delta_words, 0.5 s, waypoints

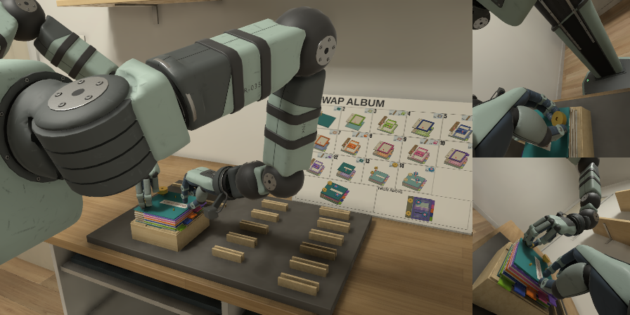R -114 369 776, -40 83 38, -61 -55 57, 0, tips 13 32 104, 14 48 105, 5 37 62, -8 34 55. L -211 368 791, 1 100 1, -26 0 97, 16, tips 13 -25 104, 19 -55 105, 5 -52 104, -8 -36 47. Base. Camera 470, -1 33 94, 100 3 0

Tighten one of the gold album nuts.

R left 1 away 1 tipaway 0 open 4t500493502i500500500m500500500r500501499 L left 1 down 1 away 1 cw 1 close 15t499480492i499514496m500504499r500500499 B500500500
